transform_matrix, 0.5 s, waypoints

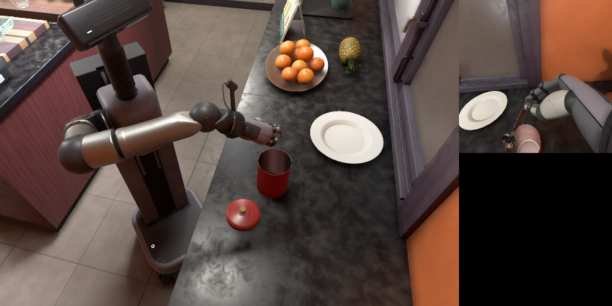R 435 276 324, -27 74 -61, 94 35 0, 0, tips 13 33 104, 20 45 104, 7 42 105, -8 36 47. Camera 868 -97 909, -56 31 -77, 51 86 -3
matrix: -0.215 0.938 -0.271 0.435 0.575 0.346 0.742 0.276 0.790 0.004 -0.614 0.324; gripper: 0.000; thumb: 0.013 0.033 0.104; index: 0.020 0.045 0.104; middle: 0.007 0.042 0.105; ring: -0.008 0.036 0.047

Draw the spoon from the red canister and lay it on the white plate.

matrix: -0.264 0.953 -0.151 0.413 0.508 0.270 0.818 0.310 0.820 0.139 -0.555 0.319; thumb: 0.015 0.056 0.093; index: 0.018 0.036 0.100; middle: 0.004 0.030 0.098
